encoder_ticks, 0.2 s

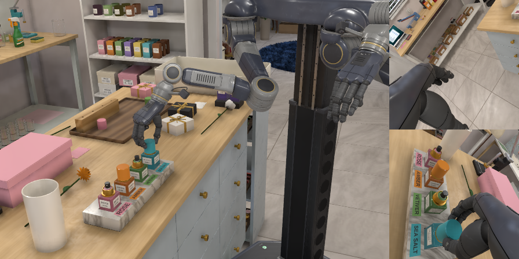R joints -56 59 82 102 -37 -72 -39, 539 -178 126, 2 1 -100, 100 -6 2, 29, tips 15 24 124, 23 68 125, 5 68 125, -10 43 56, -22 42 51. L joints 92 78 -43 113 87 -102 13, 356 401 350, 0 0 -100, -100 0 0, 96, tips 15 12 123, 21 -106 124, 4 -106 125, -13 -107 122, -28 -104 102. Torso joints 692. Base. Camera 1259 902 737, -59 -70 -40, -75 66 -3
1415,2724,2986,3205,1627,1228,1608,29,15,24,124,23,68,125,5,68,125,-10,43,56,-22,42,51,3099,2940,1563,3334,3033,884,2197,96,15,12,123,21,-106,124,4,-106,125,-13,-107,122,-28,-104,102,692,0,0,2048

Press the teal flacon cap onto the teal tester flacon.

1412,2717,2992,3202,1634,1236,1610,15,16,36,121,22,62,124,5,62,123,-10,43,56,-21,41,52,3099,2939,1563,3335,3033,885,2197,96,15,12,123,21,-106,124,4,-106,125,-13,-107,122,-28,-104,102,692,0,0,2048
